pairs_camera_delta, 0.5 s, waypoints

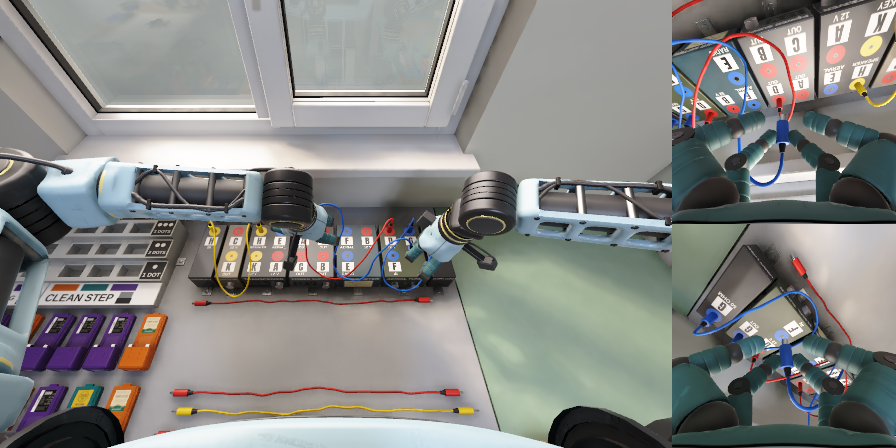R 182 63 551, -10 41 91, -63 68 -37, 32, tips 19 -24 109, 19 24 109, -19 16 133, -19 -10 132. L -55 12 560, 4 20 98, -97 -21 8, 32, tips 19 24 109, 19 -24 109, -19 -15 133, -19 12 133. Base. Head 0 53. Camera 637, 0 -60 -80

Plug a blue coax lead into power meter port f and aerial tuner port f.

R: position x=-21 y=+1 z=+64 rotation rx=+7.2 ry=-8.9 rz=+15.9 grip=-1 thumb thumb_x=+0 thumb_y=+0 thumb_z=+0 index index_x=+0 index_y=+0 index_z=+0 middle middle_x=+0 middle_y=-16 middle_z=-6 ring ring_x=+0 ring_y=+18 ring_z=-8 | L: position x=+80 y=-9 z=+91 rotation rx=+3.4 ry=+1.4 rz=-4.8 grip=+1 thumb thumb_x=+0 thumb_y=+0 thumb_z=+0 index index_x=+0 index_y=+0 index_z=+0 middle middle_x=+0 middle_y=+16 middle_z=-6 ring ring_x=+0 ring_y=-16 ring_z=-6 | base forward=+0 left=+0 turn_left=+0.0
